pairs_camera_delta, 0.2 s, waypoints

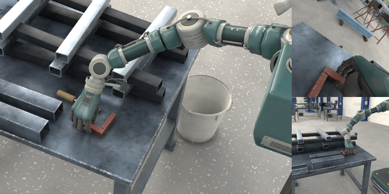R -192 100 1595, -6 64 77, -45 67 -59, 14, tips 16 33 124, 25 62 125, 5 62 124, -12 62 122, -28 62 109. Camera 1923, 9 -68 -73

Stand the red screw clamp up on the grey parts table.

position x=+28 y=+15 z=-13 rotation rx=-0.1 ry=+0.1 rz=+0.0 grip=-14 thumb thumb_x=+4 thumb_y=+37 thumb_z=-19 index index_x=-5 index_y=-21 index_z=-9 middle middle_x=+0 middle_y=-9 middle_z=-3 ring ring_x=+1 ring_y=-8 ring_z=-3 little little_x=+1 little_y=-1 little_z=+0
